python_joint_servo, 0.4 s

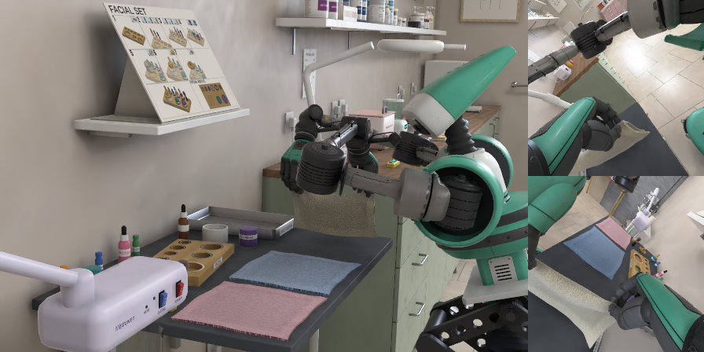R joints 110 50 -74 87 -62 83 132, 565 -156 929, 1 0 -100, 3 100 0, 0, tips 18 44 121, 21 60 125, 5 54 125, -12 51 122, -27 52 109. L joints 119 16 -80 108 102 -62 2, 373 -152 930, 1 1 -100, 4 100 1, 0, tips 17 -51 119, 21 -68 125, 4 -64 124, -13 -63 122, -27 -65 109. Torso joints 111. Base. Camera -70 1785 1343, 35 -92 -18, -93 -36 2
right.servo_j([1.920, 0.870, -1.284, 1.518, -1.086, 1.451, 2.302])
right.gripper.move(0.000)
right.move_thumb(0.018, 0.044, 0.121)
right.move_index(0.021, 0.060, 0.125)
right.move_middle(0.005, 0.054, 0.125)
right.move_ring(-0.012, 0.051, 0.122)
right.move_little(-0.027, 0.052, 0.109)
left.servo_j([2.081, 0.280, -1.399, 1.881, 1.788, -1.089, 0.031])
left.gripper.move(0.000)
left.move_thumb(0.017, -0.051, 0.119)
left.move_index(0.021, -0.068, 0.125)
left.move_middle(0.004, -0.064, 0.124)
left.move_ring(-0.013, -0.063, 0.122)
left.move_little(-0.027, -0.065, 0.109)
torso.move(0.111)
base.move(0.000, 0.000, 0.000)

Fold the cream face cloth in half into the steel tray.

right.move_thumb(0.019, 0.066, 0.110)
right.move_index(0.020, 0.042, 0.118)
right.move_middle(0.005, 0.045, 0.120)
right.move_ring(-0.012, 0.051, 0.121)
left.move_thumb(0.018, -0.066, 0.111)
left.move_index(0.020, -0.052, 0.120)
left.move_middle(0.005, -0.060, 0.123)
